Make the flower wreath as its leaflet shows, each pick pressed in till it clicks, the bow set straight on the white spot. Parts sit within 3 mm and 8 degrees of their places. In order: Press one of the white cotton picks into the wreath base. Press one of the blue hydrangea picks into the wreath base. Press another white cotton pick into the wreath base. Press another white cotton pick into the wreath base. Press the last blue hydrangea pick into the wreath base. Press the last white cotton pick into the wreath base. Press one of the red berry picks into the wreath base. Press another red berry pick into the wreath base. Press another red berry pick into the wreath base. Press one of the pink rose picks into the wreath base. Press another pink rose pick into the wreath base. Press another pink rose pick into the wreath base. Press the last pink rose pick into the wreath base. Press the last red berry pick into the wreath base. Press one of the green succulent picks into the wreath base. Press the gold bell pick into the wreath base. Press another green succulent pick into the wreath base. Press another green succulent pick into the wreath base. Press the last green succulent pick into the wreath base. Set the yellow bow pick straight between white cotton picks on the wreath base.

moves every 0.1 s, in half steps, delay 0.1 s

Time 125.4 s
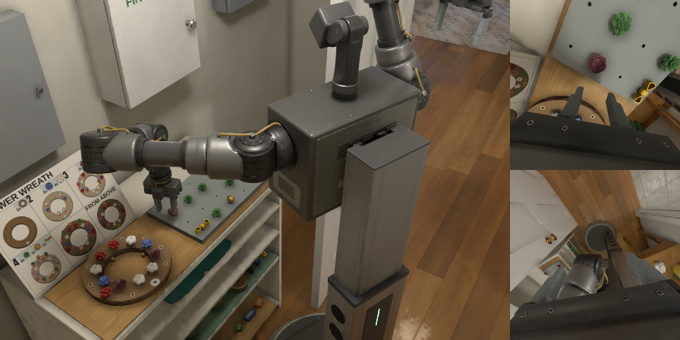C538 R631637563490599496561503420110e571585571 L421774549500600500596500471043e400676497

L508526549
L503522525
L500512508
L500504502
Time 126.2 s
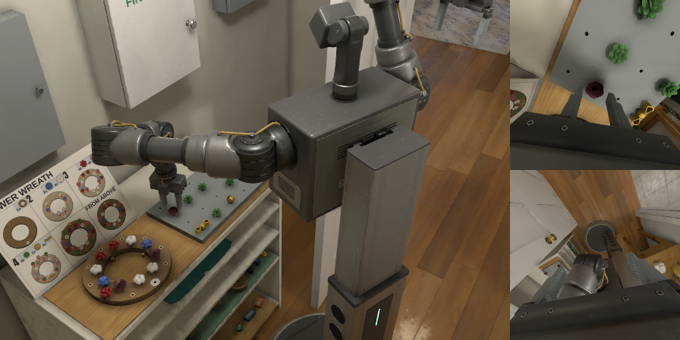C538 R631636563490599496561503420110e571585570 L422778558500600500596500471043e402680509

L498540498
L499542496
L500530500
L502514500
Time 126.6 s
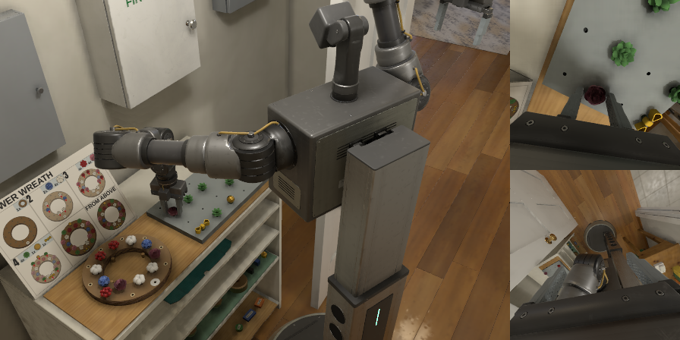C538 R631636563490599496560503420110e571585571 L422785558500600500596500471043e403683510

hold
hold
L500500500500500500460
L500500500500500500460
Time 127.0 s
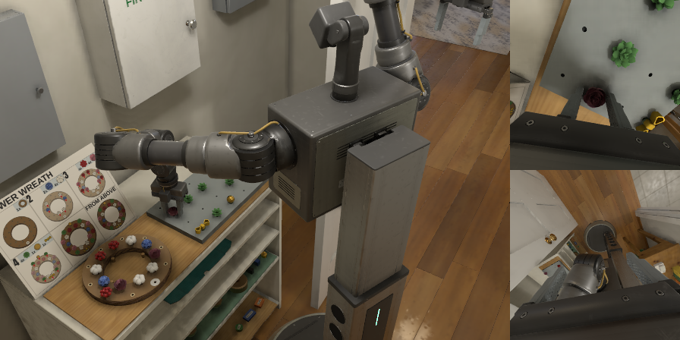C538 R631637563490599496561503420110e571585571 L422786558500600500596500471043e403685510

L500500500500500500460
hold
L500498500
L500484500
L500466500
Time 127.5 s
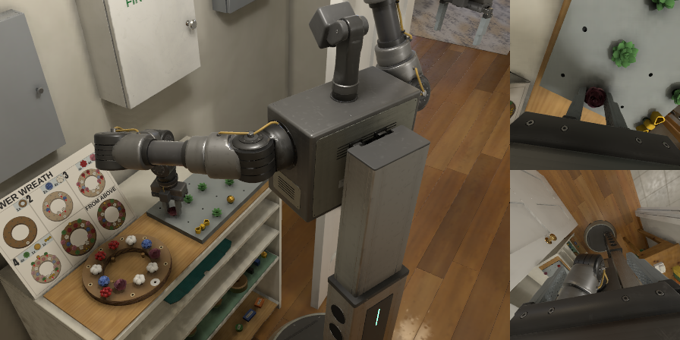C538 R631636563490599496561503420110e571585571 L422786558500600500596500471033e403685510

L495444495e493460486
L489430483
L473430464
L459440444
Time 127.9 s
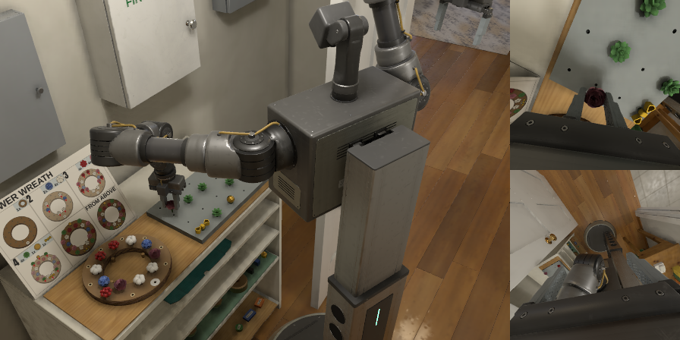C538 R631636564490599496561503420110e571585571 L421777557500600500596500471033e402678507

L446462427
L441484422
L439508420
L444524427e499506426
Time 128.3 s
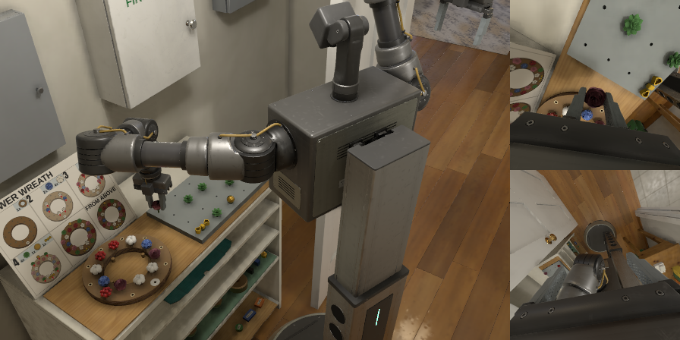C538 R631637563490599496561503420110e571585571 L412768544500600500596500471033e399673491

L457538442e501512449
L471546461e502516470
L486542481
L495530493
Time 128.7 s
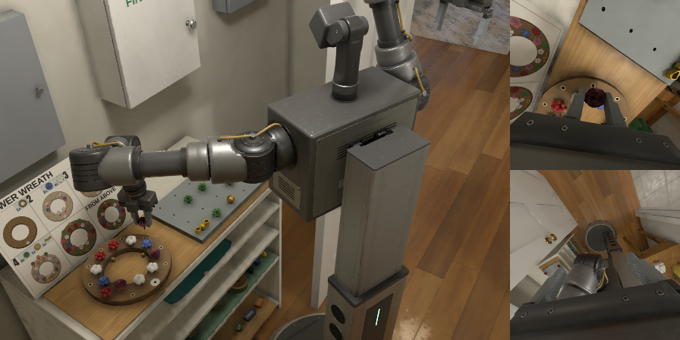C538 R631636563490599496561503420110e571585571 L403775532500600500596500471033e399676479

L498516500
hold
hold
L502498500
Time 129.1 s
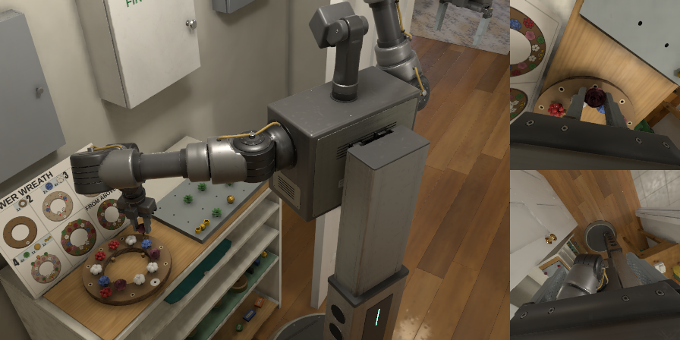C538 R631636563490599496560503420110e571585571 L402779531500600500596500471033e399677479

hold
L500502500
L500506500
L500510500
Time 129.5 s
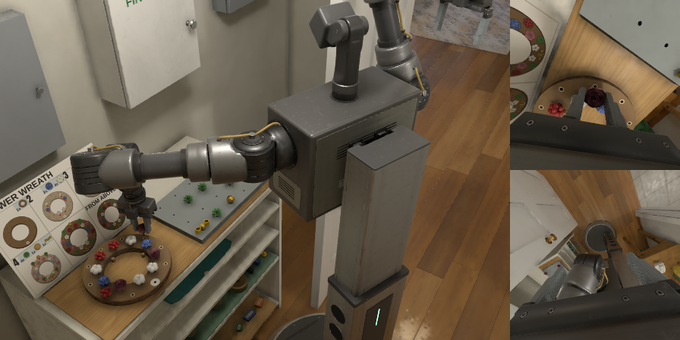C538 R631636563490599496561503420110e571585571 L402779531500600500596500471033e399678479

L502512500
L500514500
L500514500
L500512500
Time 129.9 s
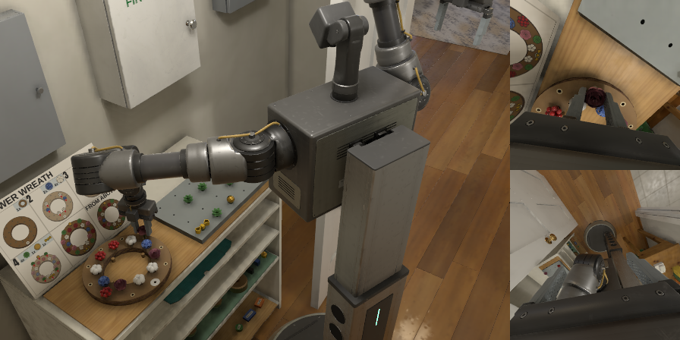C538 R631636563490599496561503420110e571585571 L402782531500600500596500471033e399679480

L502510500
L502512500
L500512500
L500512500
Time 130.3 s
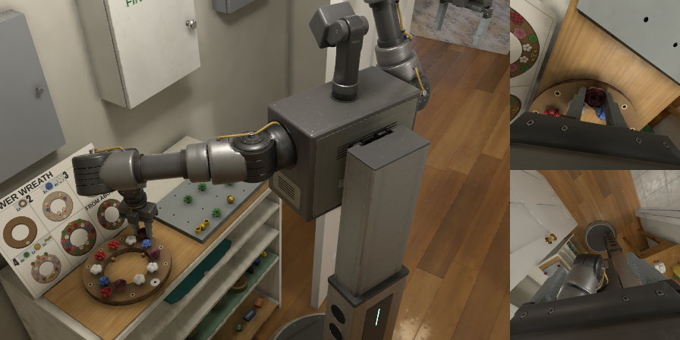C538 R631636563490599496561503420110e571585571 L402784531500600500596500471033e399680481

L500512500
L500510500
L500506500
hold
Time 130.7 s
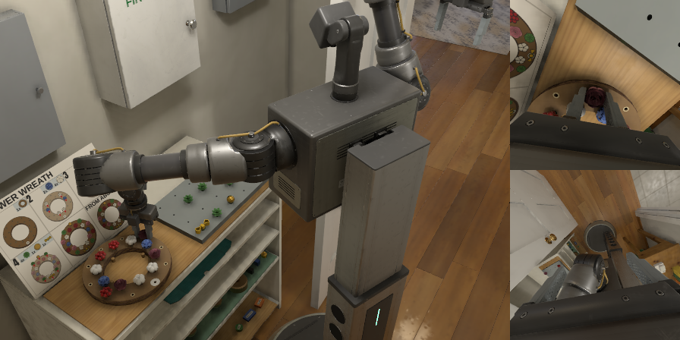C538 R631636563490599496561503420110e571585571 L402786531500600500596500471033e399681481

hold
L500500500
hold
hold
hold
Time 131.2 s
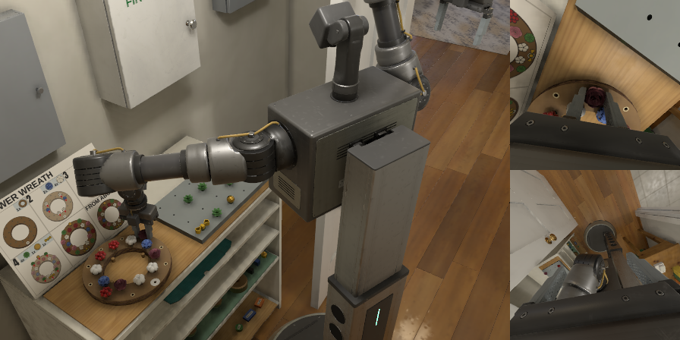C538 R631637563490599496560503420110e571585571 L402786531500600500596500471033e399681481

hold
L500500500500500500514
L500500500500500500510
hold
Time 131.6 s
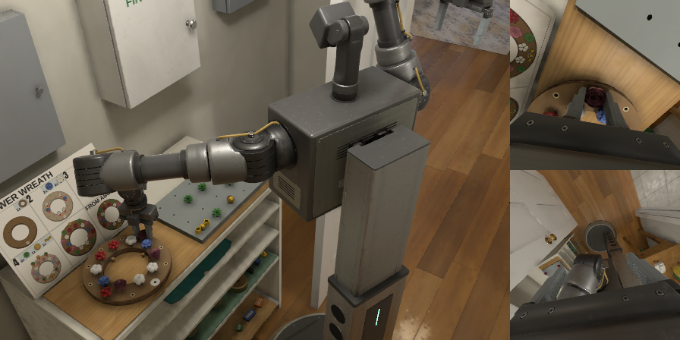C538 R631636563490599496561503420110e571585571 L402786531500600500596500471034e399681481

hold
L500492500
L500478500
L504458509
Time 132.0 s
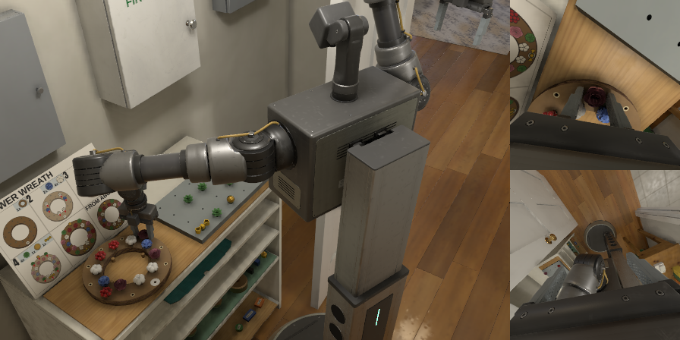C538 R631636563490599496561503420110e571585571 L402785531500600500596500471043e399681481

L512442523
L525442546500502500500
L540458574500506500500
L548476592498510500500
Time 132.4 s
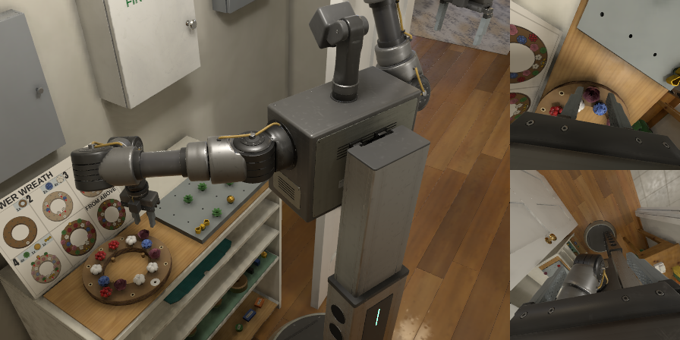C538 R631636563490599496561503420110e571585571 L405775537500600500595500470043e399677482

L550490601498514500500e508492608
L552496601500518500500e516494610
L553498599500518500500e521498607
Re499500504 L551498597500518500500e528502602
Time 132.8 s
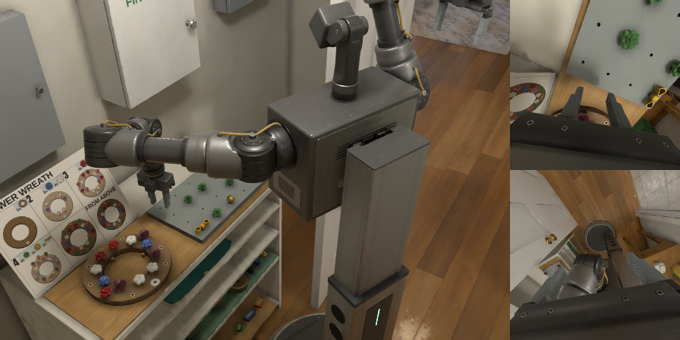C538 R631636564490599496561503420110e571585570 L415772557500600500592500461043e401675502

L551500597500518500500e534500601
L553500599502518500500
L552500601500518500500
L553500599500518500500
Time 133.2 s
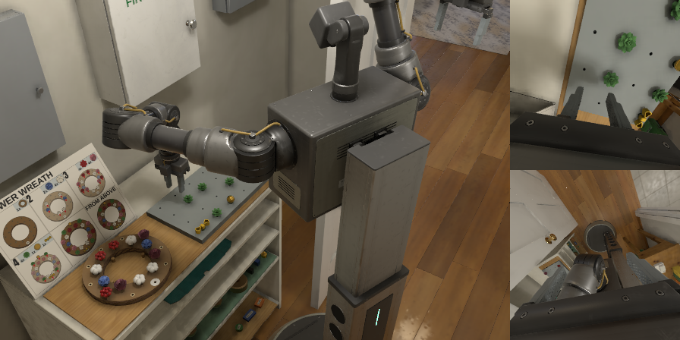C538 R631636563490599496561503420110e571585571 L425772576500600500586500450043e407676523

L552500601500518500500
L551500597502518500500
L551498599502518500500
L551498597502516500500
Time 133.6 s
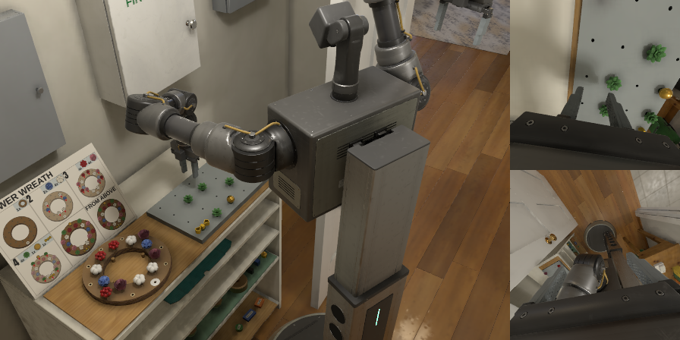C538 R631636563490599496561503420110e571585571 L436772596500600500579500439043e418677542

L553500599500516500500e587500590
L552504601500518500500
L550506601502518500500
L547514590502518500500
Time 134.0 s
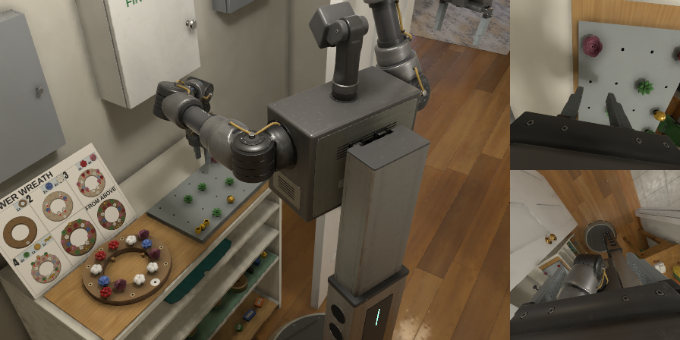C538 R631636563490599496560503420110e571585571 L446773616501600499571499430043e435678560

L537520575500518502500
L527524555500516502500
L517522534502512500500
L507518516502508500500
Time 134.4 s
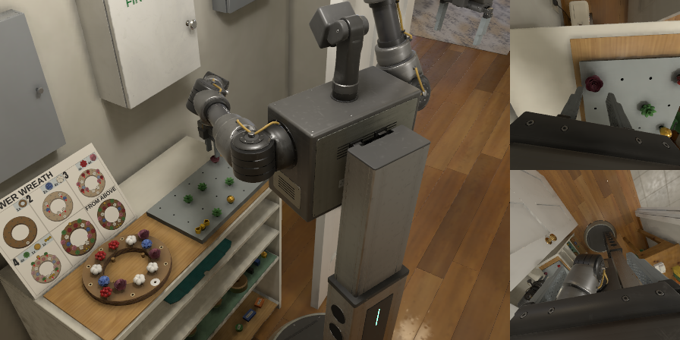C538 R631637564490599496561503420110e571585571 L453777630500600499563499422043e458684572

hold
L498504500
hold
hold
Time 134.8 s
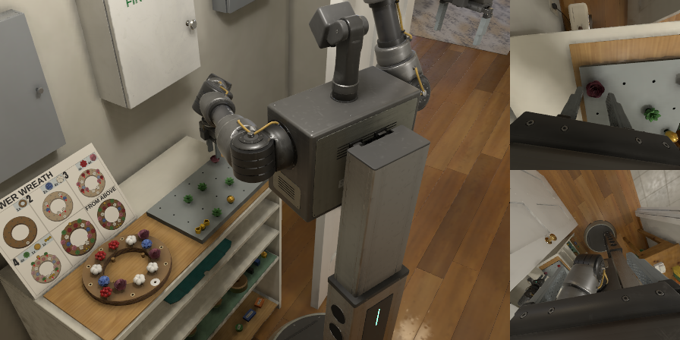C538 R631636563490599496561503420110e571585571 L454778631500600500561500421043e463687574

hold
hold
hold
L498500498
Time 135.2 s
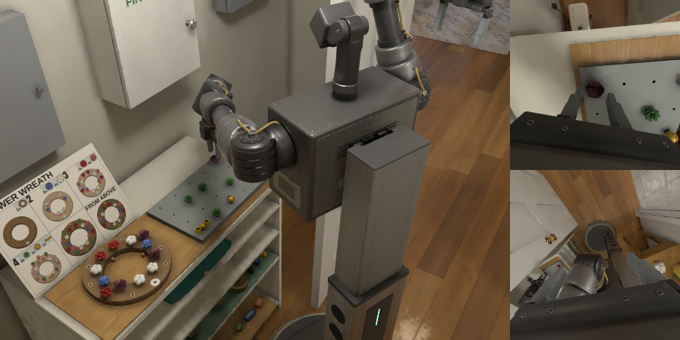C538 R631637563490599496561503420110e571585571 L454778631500600500561500421043e463687574

hold
hold
hold
L500520500
L500542500
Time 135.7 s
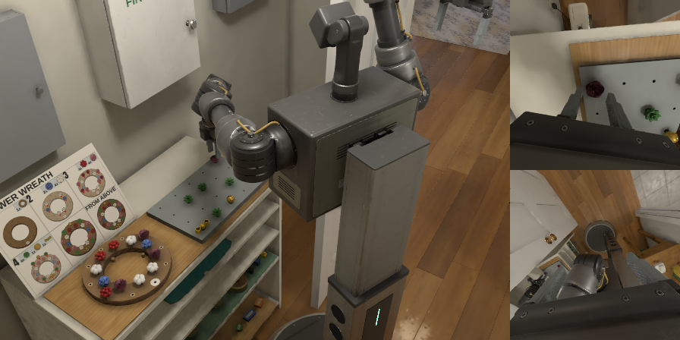C538 R631637563490599496561503420110e571585571 L454778631500600500561500421043e462687574

L502546500500502500500
L500530502
L500512502
hold
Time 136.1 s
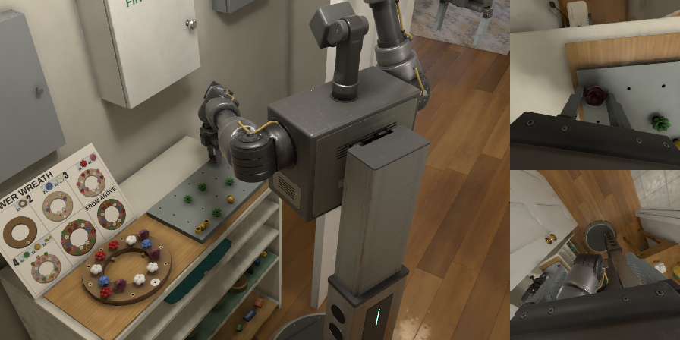C538 R631637564490599496561503420110e571585571 L454786631500600500560500420043e467693574

hold
L498500498500500500460
L500500500500500500460
L500500500500500500460
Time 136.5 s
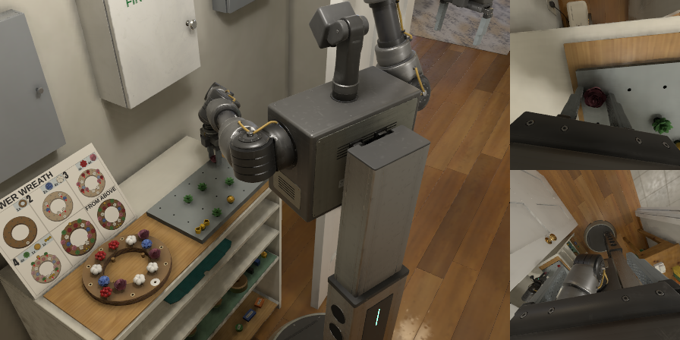C538 R631636563490599496561503420110e571585571 L454786631500600500560500420043e468694574

L502500500500500500462
hold
hold
L498498500
L498482500
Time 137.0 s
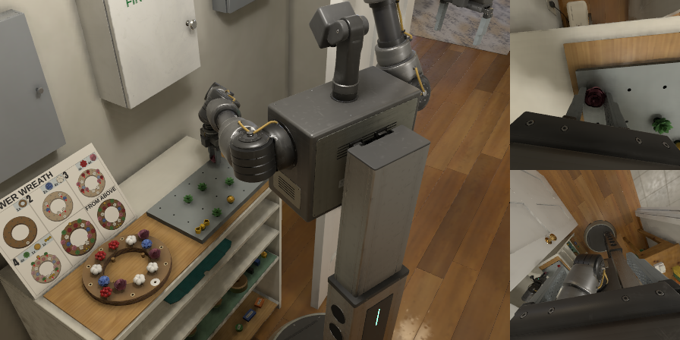C538 R631637563490599496561503420110e571585571 L454786631500600500560500420033e468694574

L498462498
L492440488
L484428470
L468430446
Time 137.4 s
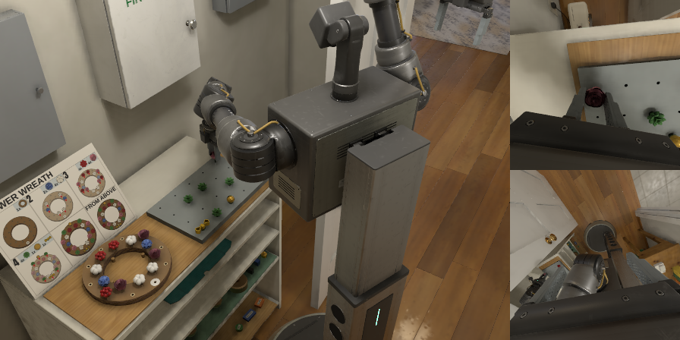C538 R631637564490599496561503420110e571585571 L453780631500600500560500420033e461687573

L455444423e375440433
L446466405e377454423
L444482398e391470418
L442494396e404484414
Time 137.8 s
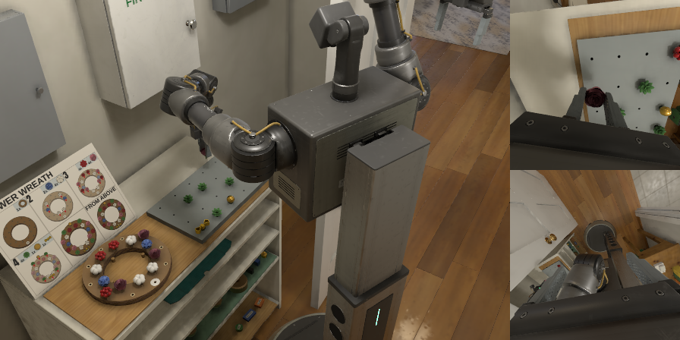C538 R631636563490599496561503420110e571585571 L445768617499600501560501420033e437675561

L442498398e412490412
L444502398e422492412
L442502398e429494409
L442500398e436492407
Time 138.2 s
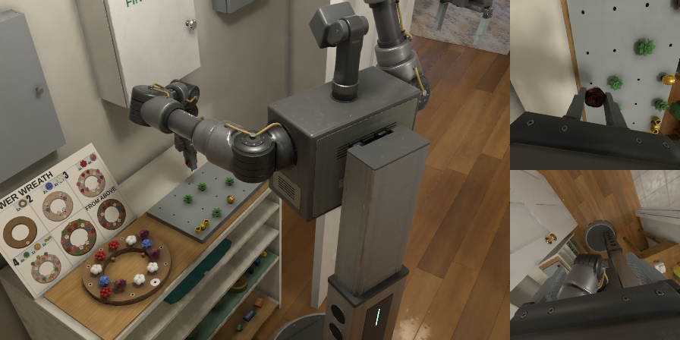C538 R631637564490599496561503420110e571585570 L434768597500600500560500420033e419673544

L443500400e444492406
L441500400
L441500400
L443500400
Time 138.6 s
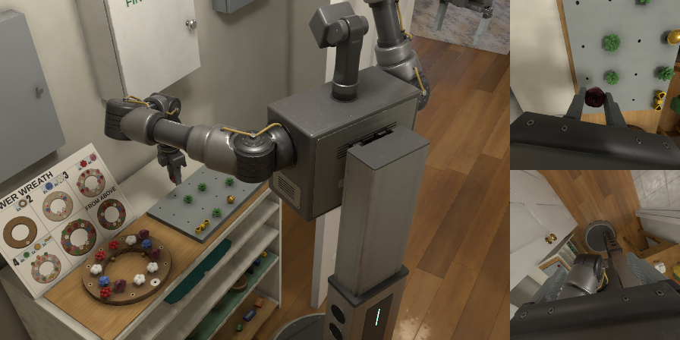C538 R631636563490599496561503420110e571585571 L422768577500600500560500420033e408671524

L444500398
L444500398
L443500400e481494398
L443500402e487494399
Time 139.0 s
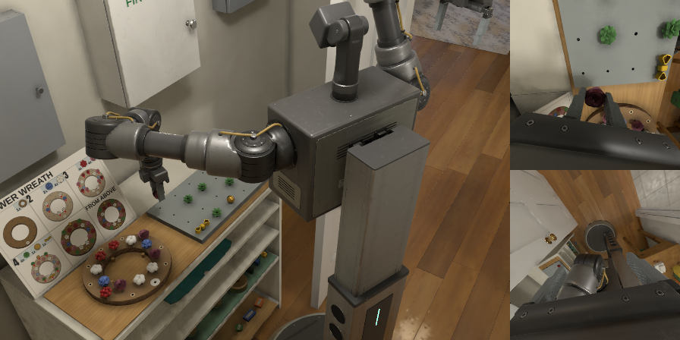C538 R631636563490599496561503420110e571585571 L411768557500600500560500420033e401671503

L443500402e493496398
L443500400e498500402
L441500400
L441500400
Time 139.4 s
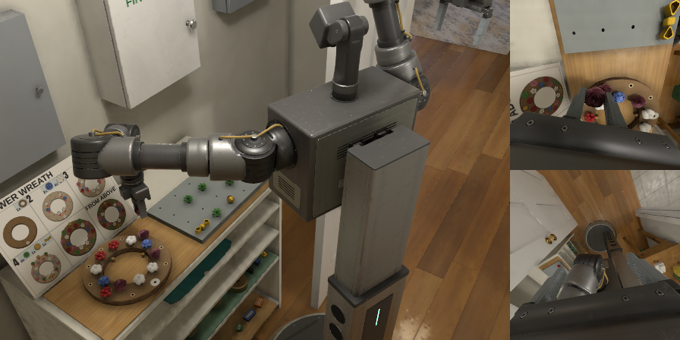C538 R631637563490599496560503420110e571585571 L400768537500600500560500420033e399670483

L443500400
L443500400
L443500400
L443500400
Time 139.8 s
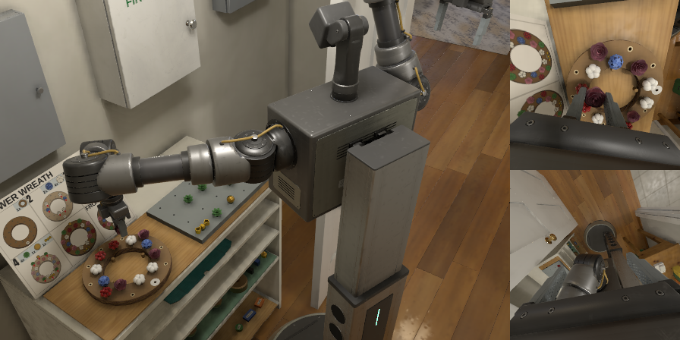C538 R631636563490599496561503420110e571585571 L388768517500600500560500420033e401672464

L443502400
L443512402
L446524409
L456536425
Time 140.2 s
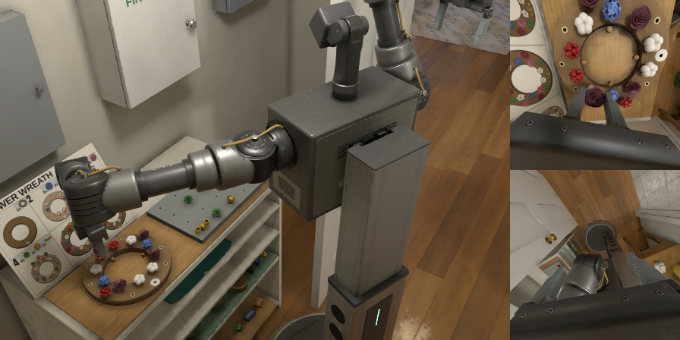C538 R631636563490599496561503420110e571585571 L376769496501600500560500420033e406674450

L469544444
L484542470
L494532489
L500516500
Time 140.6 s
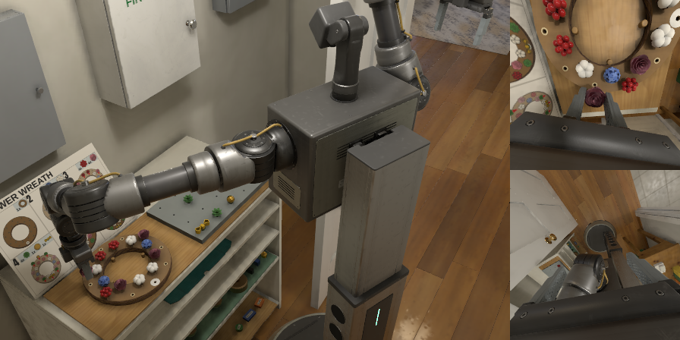C538 R631636563490599496561503420110e571585571 L370777484500600500560500420033e407676447

hold
hold
hold
L500502500
L500508502
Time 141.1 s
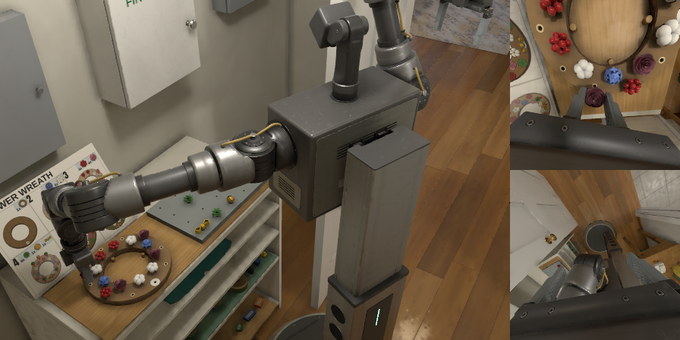C538 R631636563490599496561503420110e571585571 L370779484500600500560500420033e407677448

L500512502
L500512500
L502512500
L502512500
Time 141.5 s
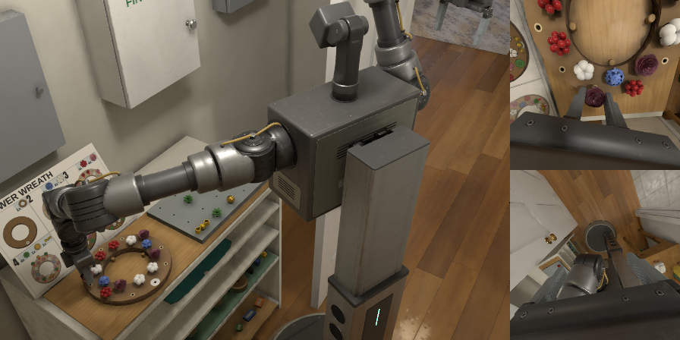C538 R631636563490599496561503420110e571585571 L369781484500600500560500420033e406677449

L500512500
L500512500
L500512500
L500510500
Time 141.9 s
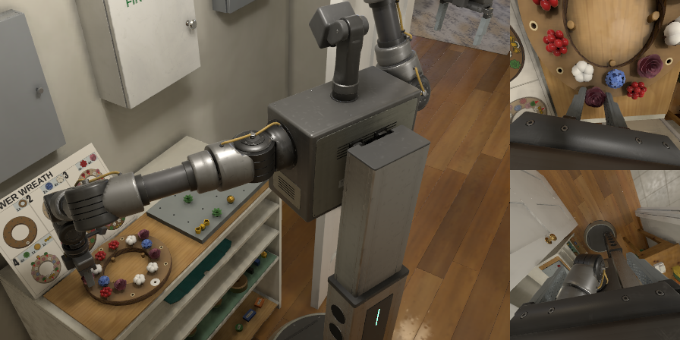C538 R631636563490599496561503420110e571585571 L370783484500600500560500420033e406678450

L500510500
L500512500
L500512500
hold
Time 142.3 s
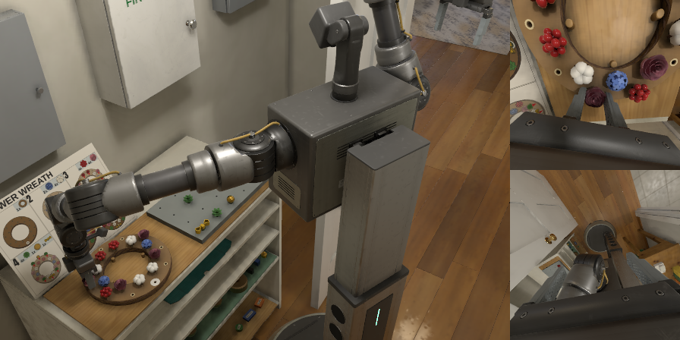C538 R631636563490599496561503420110e571585571 L369785484500600500560500420033e405678451

hold
hold
L498502500
hold
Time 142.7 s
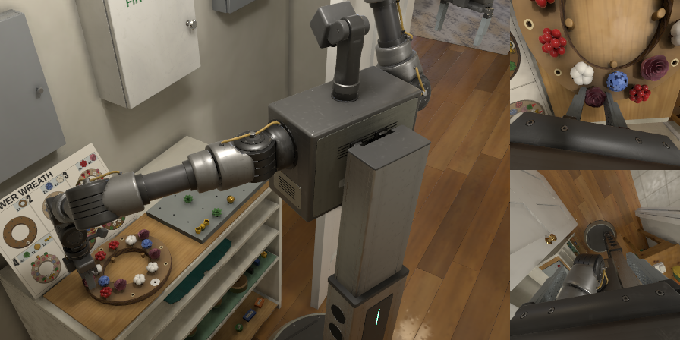C538 R632637563490599496561503420110e571585571 L370786484500600500560500420033e405679451

hold
hold
L500500500
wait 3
L500500500500500500514
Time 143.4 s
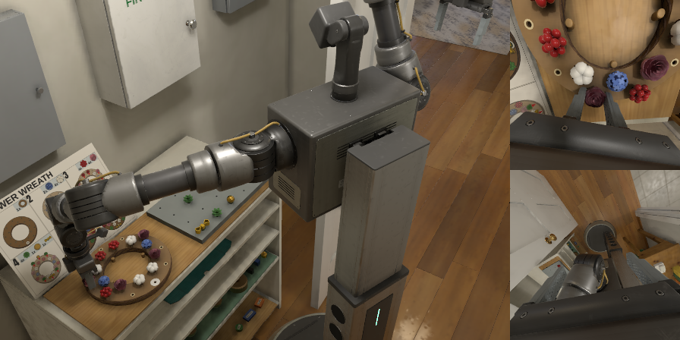C538 R631636563490599496561503420110e571585571 L370786484500600500560500420033e405679451

L500500500500500500510
hold
hold
hold
L500490500
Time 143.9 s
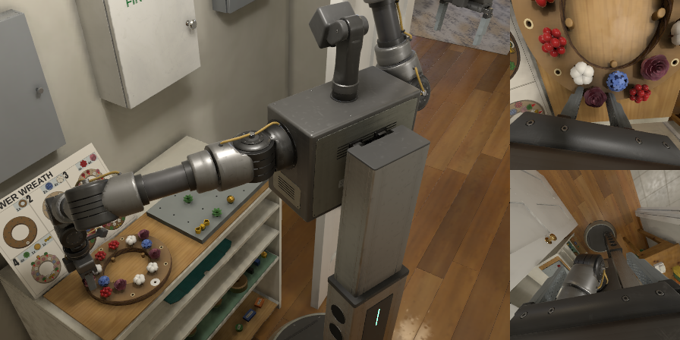C538 R631636563490599496561503420110e571585571 L369786484500600500560500420043e405679451

L502474500
L510454510
L524442521
L546446544
